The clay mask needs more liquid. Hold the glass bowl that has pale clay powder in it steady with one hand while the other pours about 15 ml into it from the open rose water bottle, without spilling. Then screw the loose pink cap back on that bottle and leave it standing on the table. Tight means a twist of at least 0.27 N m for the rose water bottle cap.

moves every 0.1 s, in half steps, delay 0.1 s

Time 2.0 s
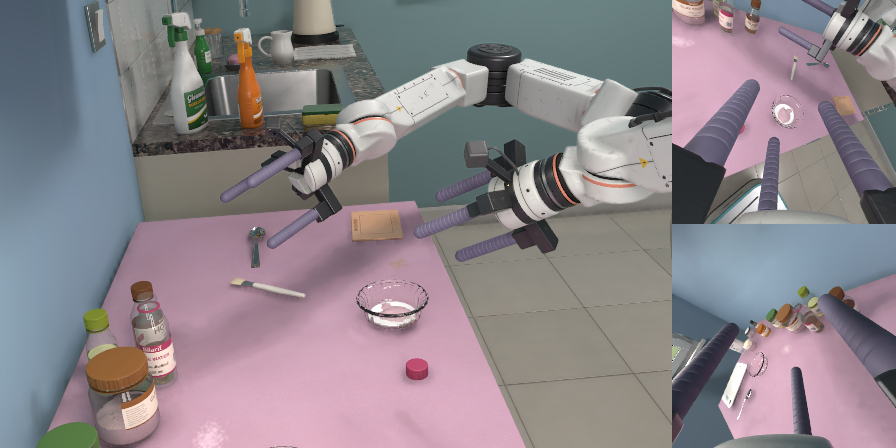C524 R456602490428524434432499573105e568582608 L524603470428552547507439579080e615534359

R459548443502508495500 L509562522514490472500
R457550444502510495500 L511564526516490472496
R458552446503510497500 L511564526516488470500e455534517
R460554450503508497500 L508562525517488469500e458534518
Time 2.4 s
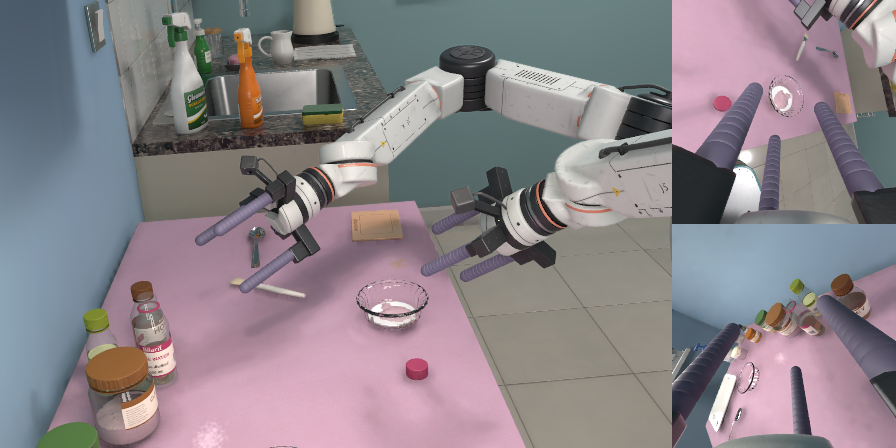C524 R446613478426528439437500577102e553581596 L525617475437561548486431571071e605541361

R463556459502508495500 L506560526517490469500
R469558467504508494500 L500558522516490472500
R476554478505508496500 L497550519513490475500
R480546484503508497500 L496540517512492478500
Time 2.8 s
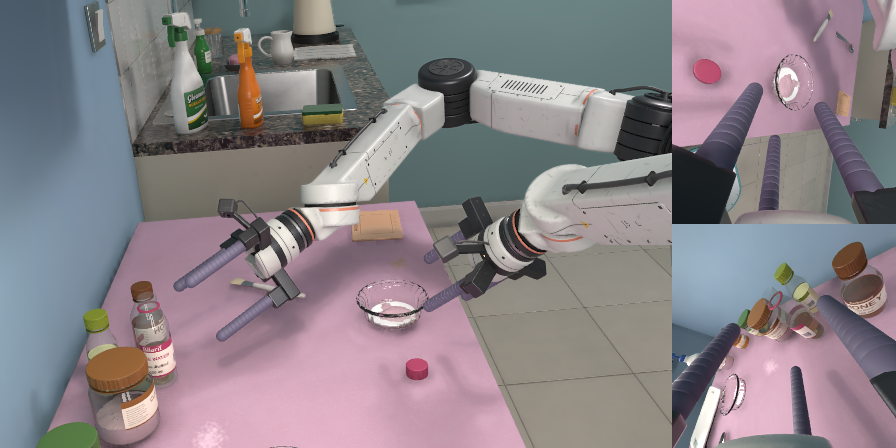C524 R438627469424532444441500581102e543584584 L525631481447568551464428559071e596549364

R487534490 L496526512510494483500
R493522494502502499500 L496516506506496489500
R499510498 L502506504
R500500500500502500500 L503500501
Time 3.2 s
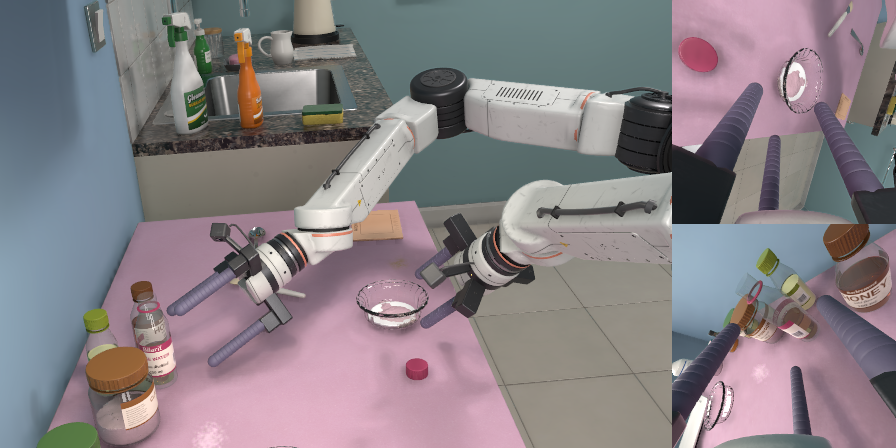C524 R435634467422534447444500583102e539588579 L524637483453571553453429553071e591555366

hold
hold
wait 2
R504496498 L504496498
R506494498 L506496498
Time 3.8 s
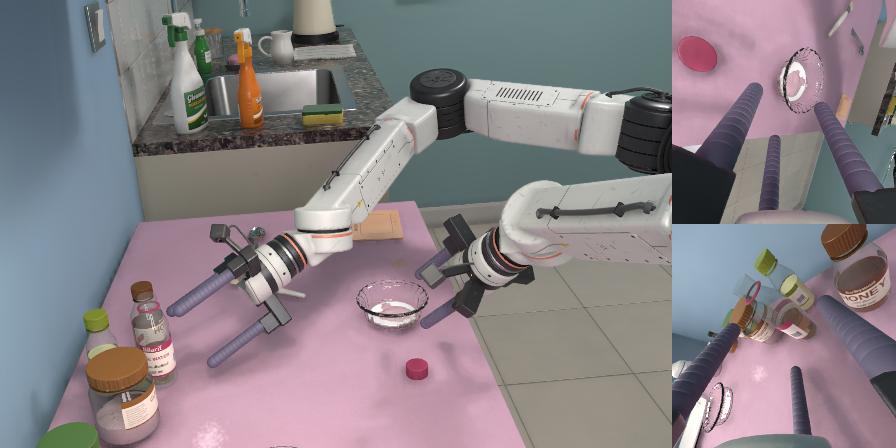C524 R435634467422534448444500583102e539588579 L524637483453571553453429553071e591555366

hold
hold
hold
R497500497 L498502501
R491504493500500500490 L495506504500500500487
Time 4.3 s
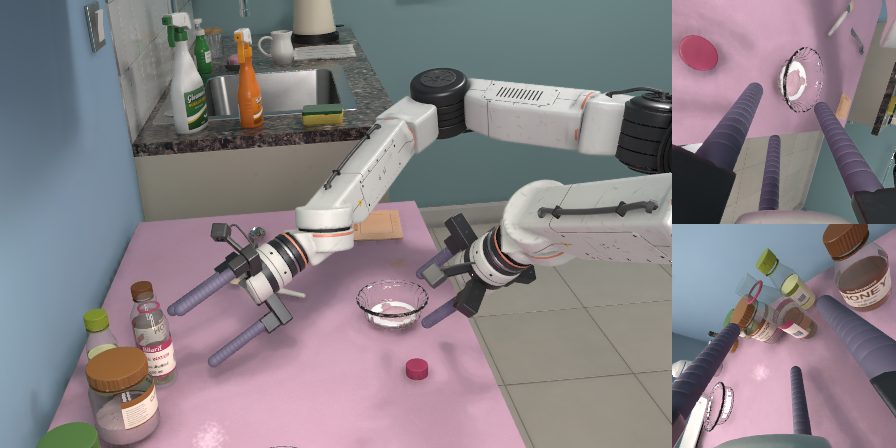C524 R435634467422534448444500583102e539588579 L524637483453571553454429553071e591555366

R483508485 L492512508
R475512482500500500483 L491516510500500500475
R471514482 L490518513
R470514480501500502495 L486520514500500500491
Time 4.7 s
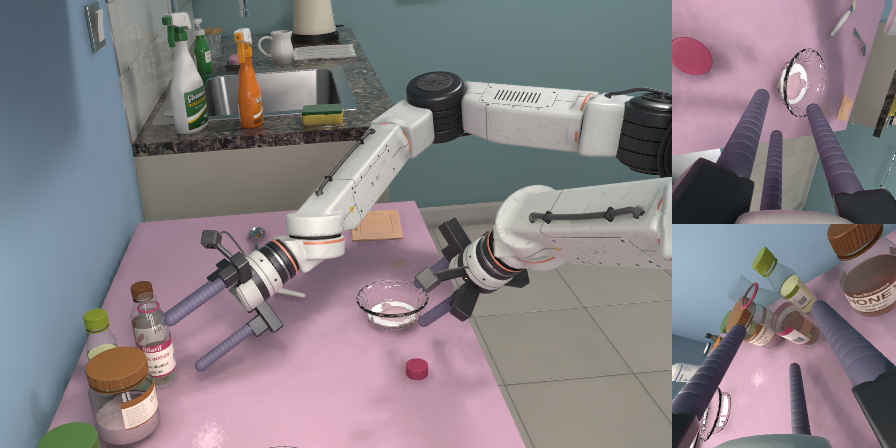C524 R431636464422534448444500583085e536589575 L522639485454571553453429553045e589557368

R472510479 L488520514
R477510481500500500495 L490516513500500500494
R482508484 L494514511
R486504488 L495510509e489508511
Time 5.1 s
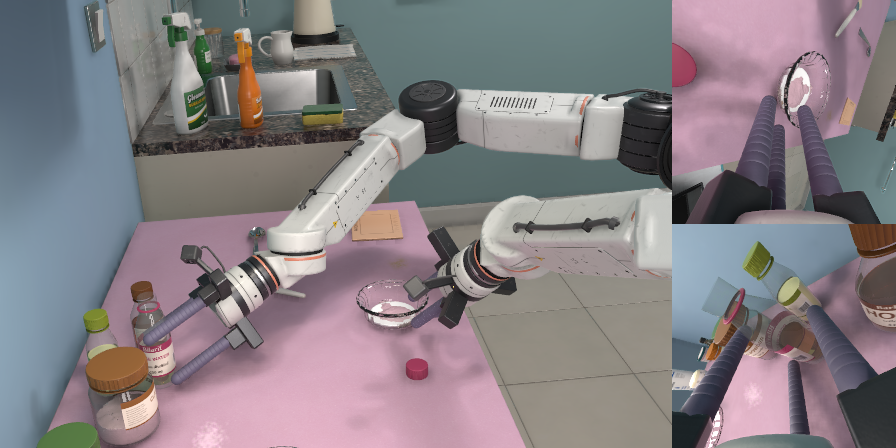C524 R424640460422534448444500583075e533591568 L519644488454571553453430554030e585560371

R491502493 L495506504e491508510
R493500494 L499504503e494506507
Le497504503
L502498499
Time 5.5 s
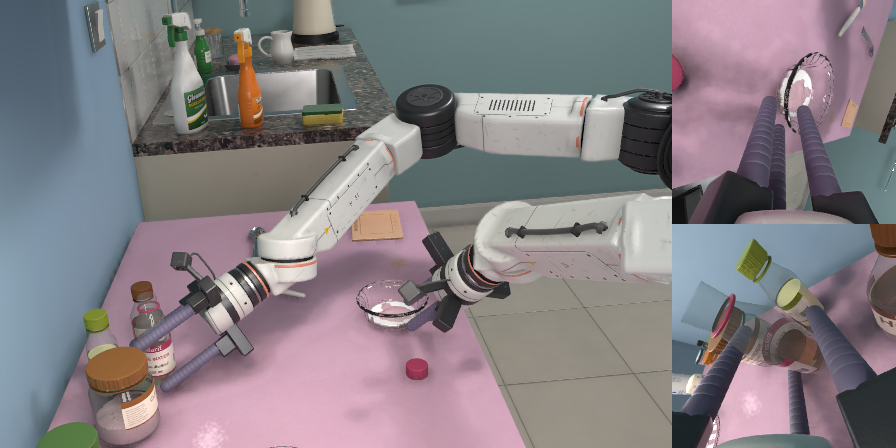C524 R421641458422534447444500583075e531592564 L518646490454571553453430554030e583562373

hold
R502498499500500500495 L502498499501500502490
R502498499 L502498499
hold
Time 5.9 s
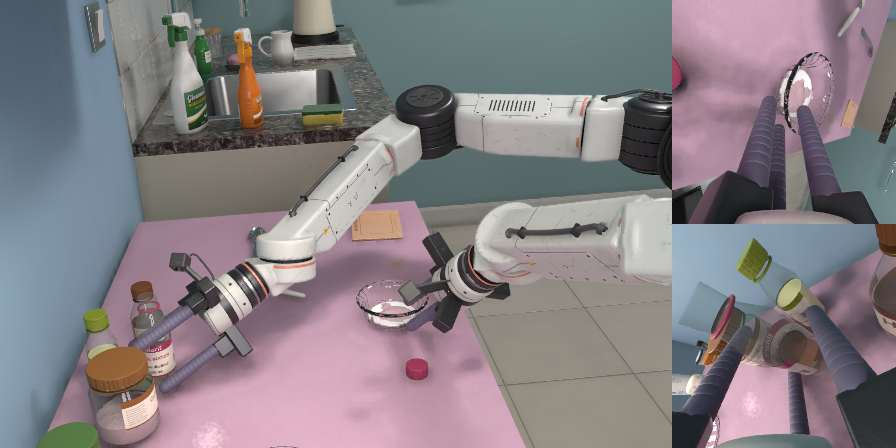C524 R421641458422534447444500583070e531592564 L517646490453571553454429553030e583562373

hold
hold
hold
R504496498500500500485 L502498499500500500488
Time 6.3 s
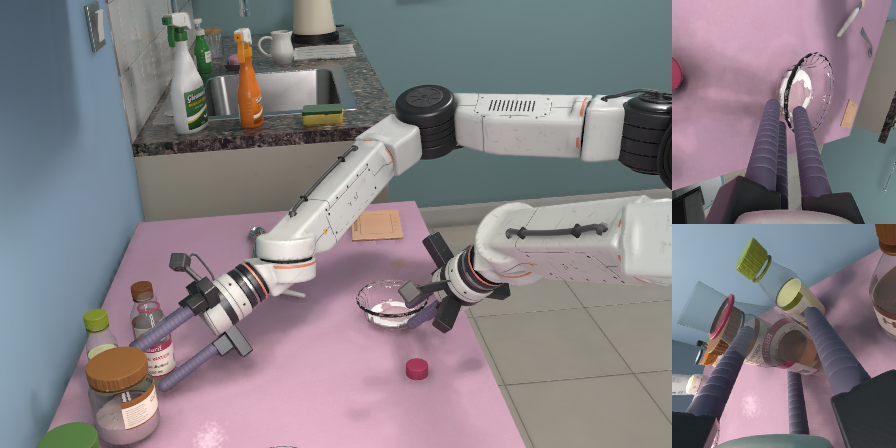C524 R421641458422534447444500583070e531592564 L517646490453571553454429553020e583562373

hold
hold
hold
R502498499 L504498498500500500497
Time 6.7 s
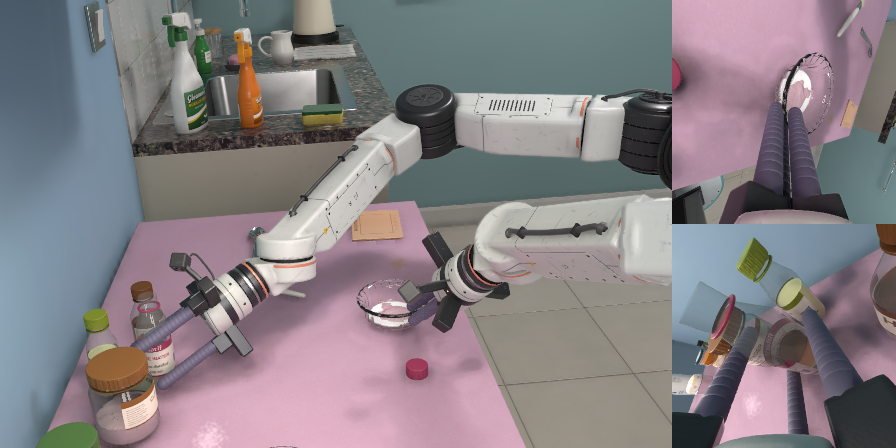C524 R421641458422534447444500583063e531591564 L517646490453571553454429553009e583562373

L504498498500500500506
hold
hold
hold
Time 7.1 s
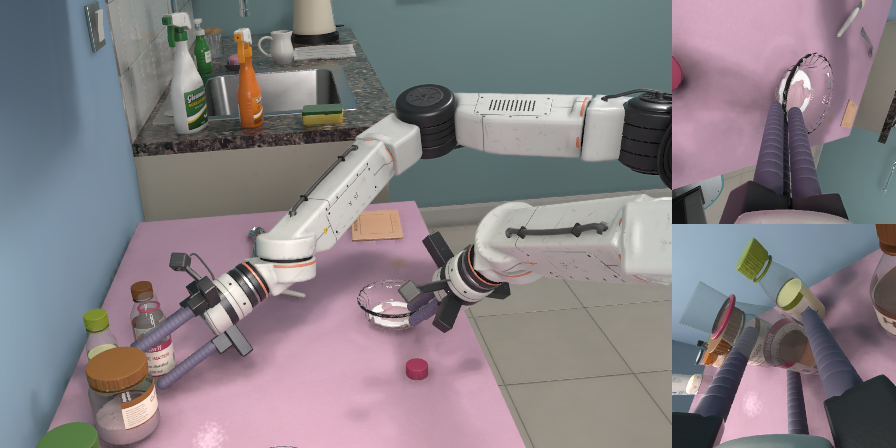C524 R421641458422534447444500583063e531591564 L517646490454571553453429553009e583562373

hold
hold
R505492502501498502500
R510484502502496504500
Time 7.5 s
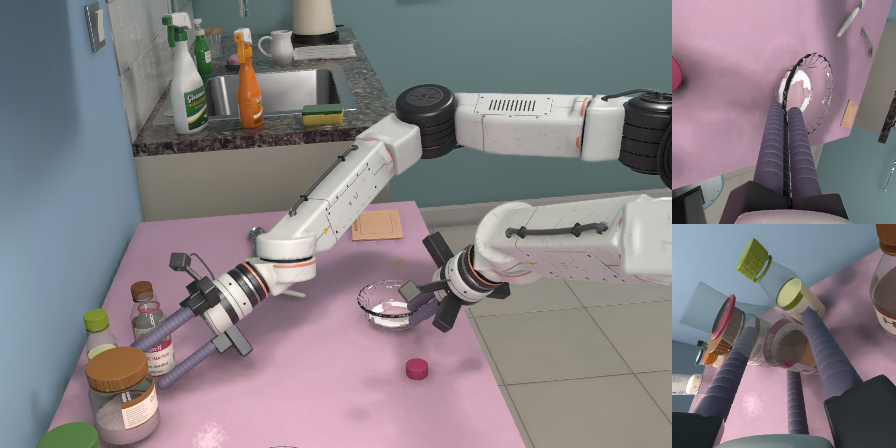C524 R421641458422534447444500583063e531591564 L517646490454571553453429553009e583562373

R516470506505494507500
R524464510506490508500
R531464517507486512500
R542468522511482515500
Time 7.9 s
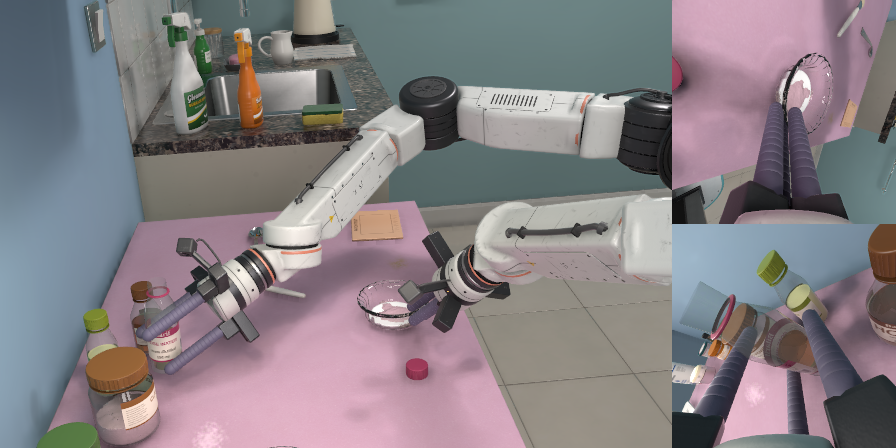C524 R425636460424532444439494579063e533589569 L517646490454571553453429553009e583562373

R551478529512478519500
R559488532512476519500
R562494535513474521500
R563496537515472520500
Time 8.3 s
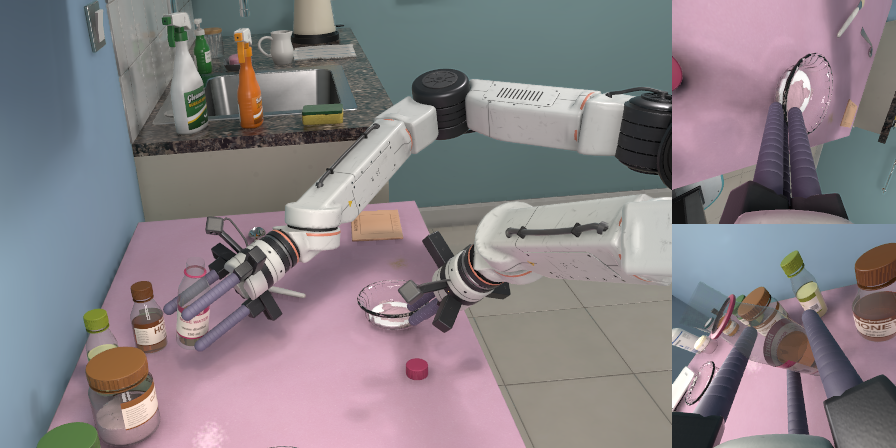C524 R436632467430527435429478567063e540589581 L517646490454571553453429553009e583562373

R563496537515474520500
R565496536513474521500
R565498536514474522500
R563498537516474522500
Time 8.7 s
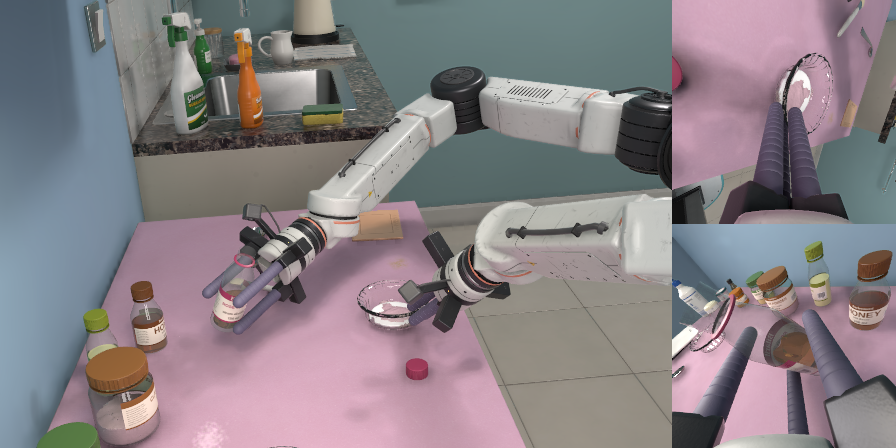C524 R450632476439525424423459549063e550591594 L517646490454571553453429553009e583562373

R565498536515472520500
R565498536513472521500
R560500536514476522500
R556500535514478524500
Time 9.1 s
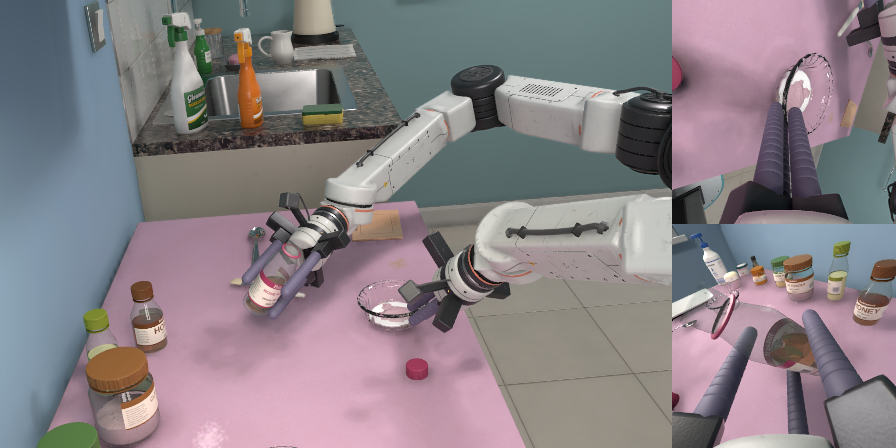C524 R464632484451524416423442528063e562593604 L517646490454571553453429553009e583562373

R550504531515482526500
R544506527513486527500
R537510526512488530500
R532510524511490532500
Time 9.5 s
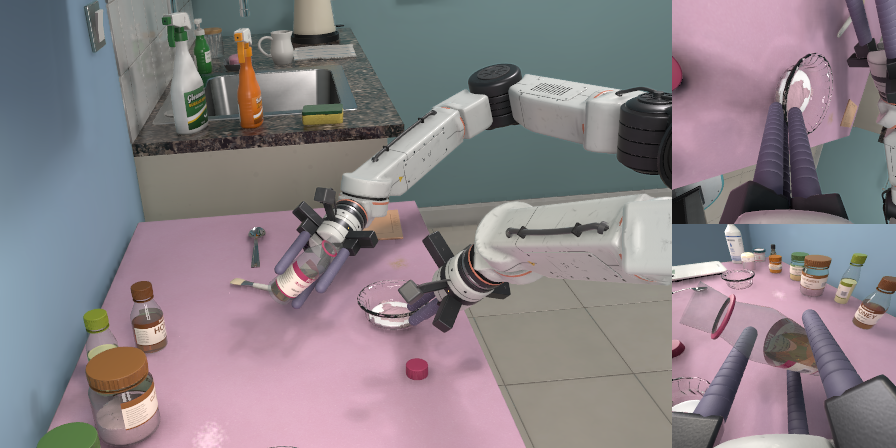C524 R474634491457524413435425512063e571594611 L517646490454571553453429553009e583562373

R528510521510492528500
R525510518508494525500
R518504512506496519500
R512502508505496511500
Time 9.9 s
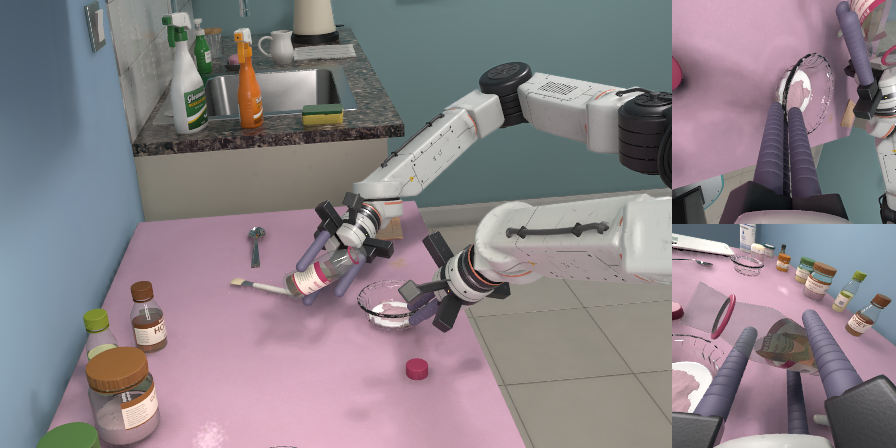C524 R480637496457521412451413503063e578594614 L517646490454571553453429553009e583562373

hold
hold
R503498497501500502500
hold
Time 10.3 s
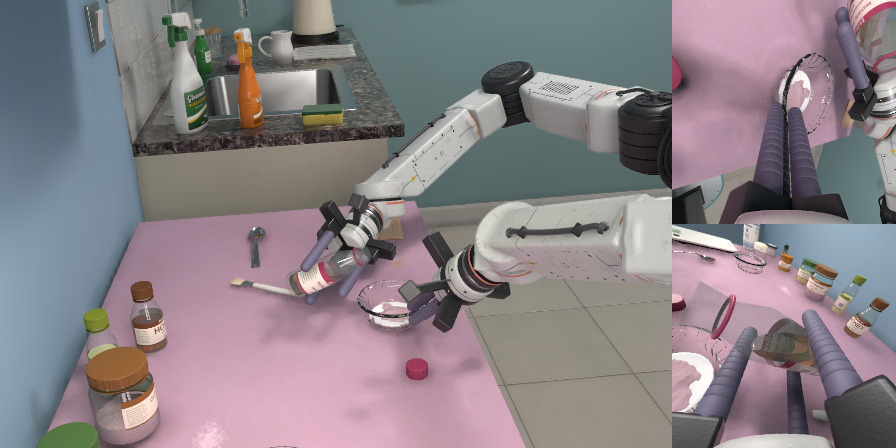C524 R481637497457521412454411501063e579594615 L517646490454571553453429553009e583562373

R502496499
hold
R502496499501500502500
R501498497504498509500
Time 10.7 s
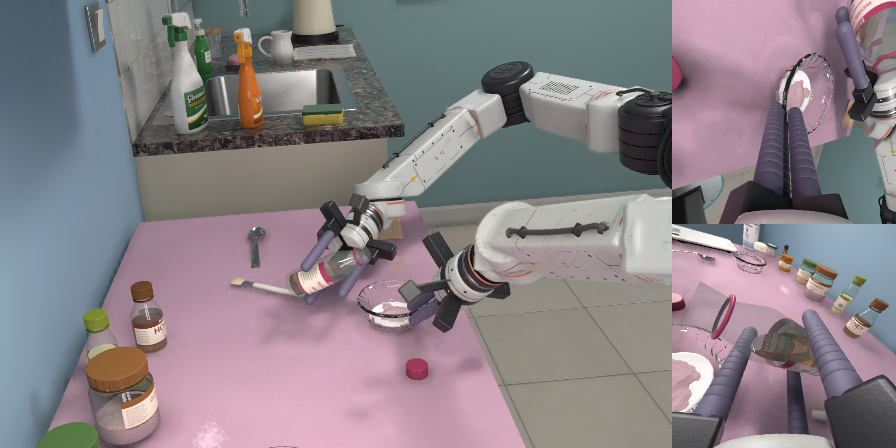C524 R481637497457521412455411501063e579594615 L517646490454571553453429553009e583562373

R501500497506496519500
R500502496508496525500
R500502496509496527500
R501502497510494524500
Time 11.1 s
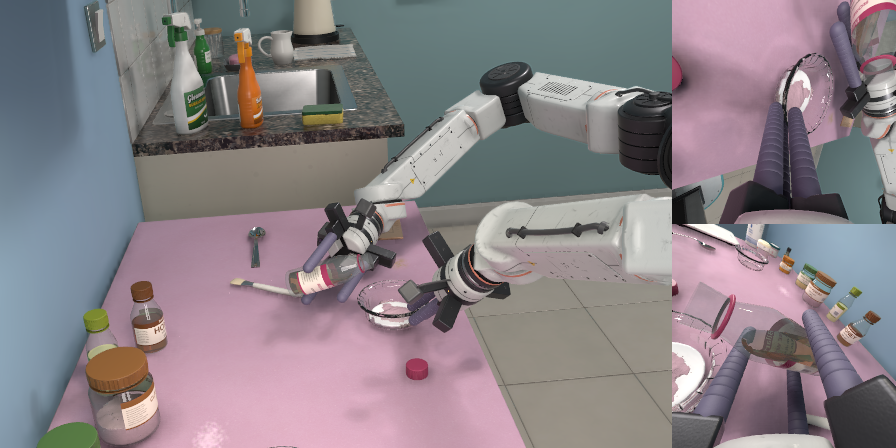C524 R480638496457519412469405495063e578594614 L517646490454571553453429553009e583562373

R503502497509496522500
R503498497508496520500
R501494497507496517500
R499494498506498515500
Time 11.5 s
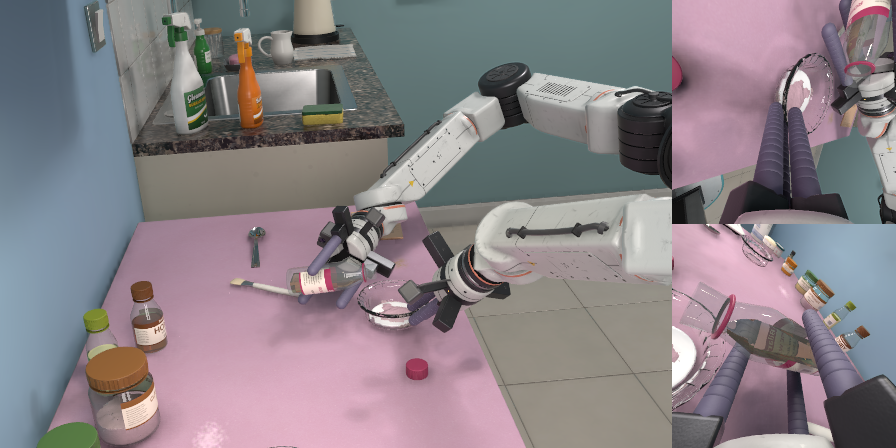C524 R480638496457517412485402488063e577595614 L517646490454571553453429553009e583562373

R501494497505498511500
R504494498506498508500
R502496499505498507500
hold
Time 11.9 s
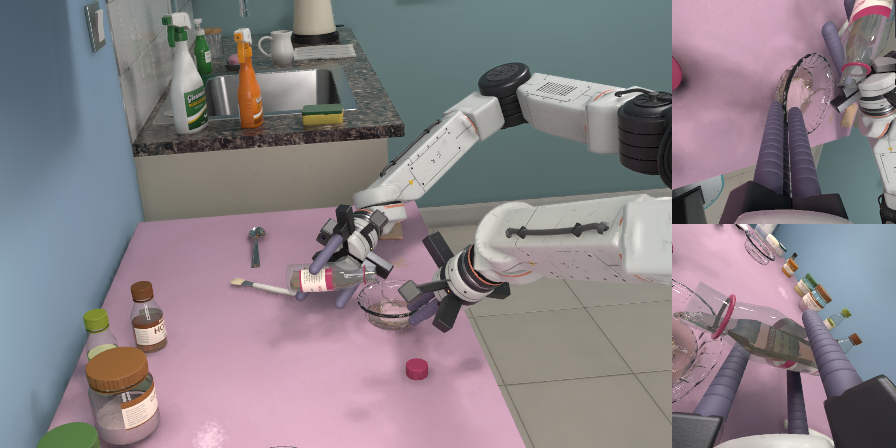C524 R480638496457518412493402484063e577595614 L517646490454571553453429553009e583562373

hold
hold
hold
hold
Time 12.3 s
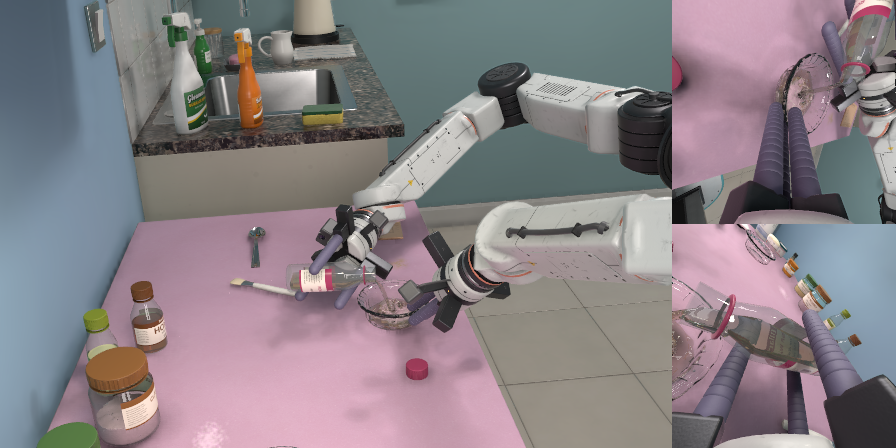C524 R480638496457518411494402484063e577595614 L517646490454571553453429553009e583562373

hold
hold
hold
hold
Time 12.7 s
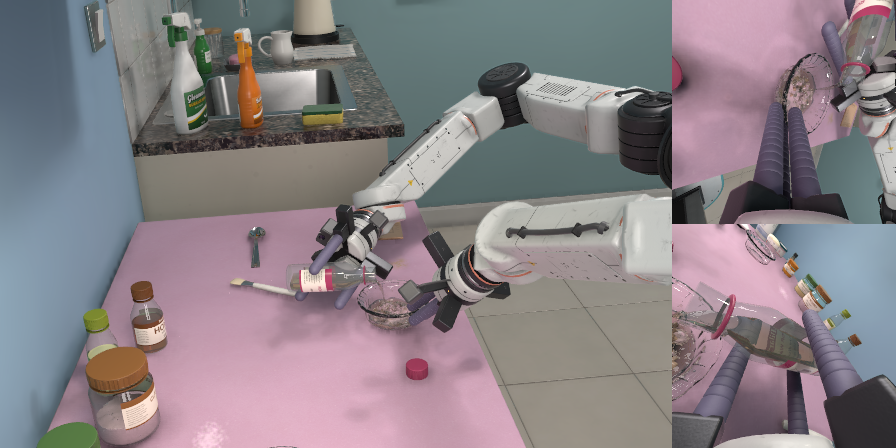C524 R480638496457518411494402484063e577595614 L517646490454571553453429553009e583562373

hold
hold
hold
R502498499497502497500
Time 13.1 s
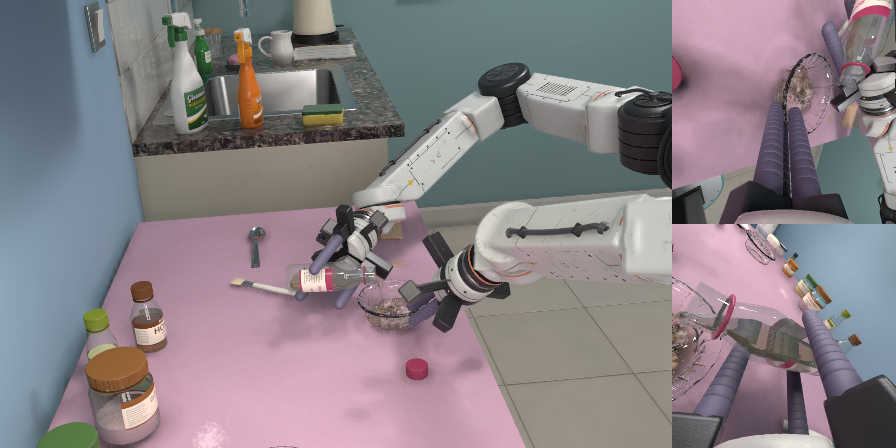C524 R480638496457518411494402484063e577595614 L517646490454571553453429553009e583562373

R502498499494502492500
R504500500494502485500
R504500500492504480500
R503498501489506474500
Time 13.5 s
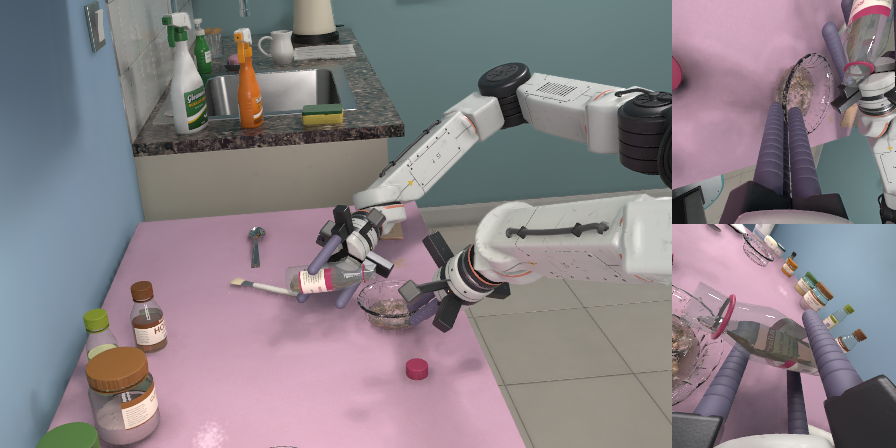C524 R480638496457517411485402488063e577595614 L517646490454571553453429553009e583562373

R503494503488506472500 L502500499500500500526
R503492503491504478500
R503492501494504481500
R503490501492506475500
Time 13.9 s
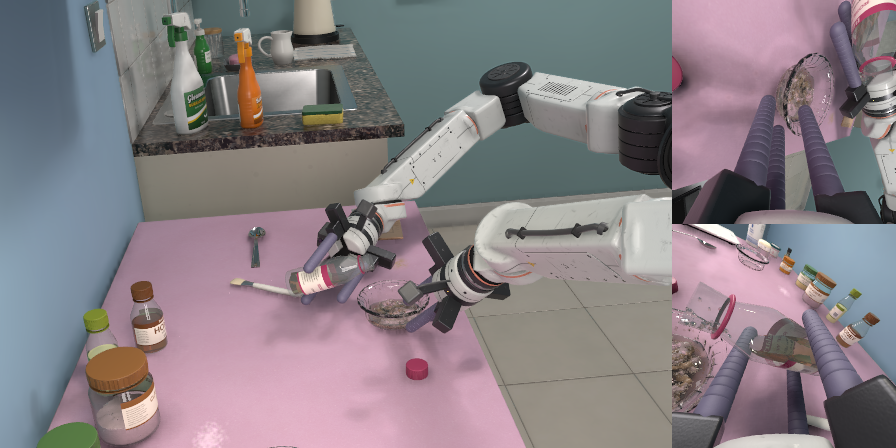C524 R480638496457519412466406496063e578594614 L517646490454571553453430553035e583562373

R502488499490506470500 L504496498
R500486494489506468500 L507492495
R496482486488508466500 L510486492
R495480478488508466500 L514480486500498500500
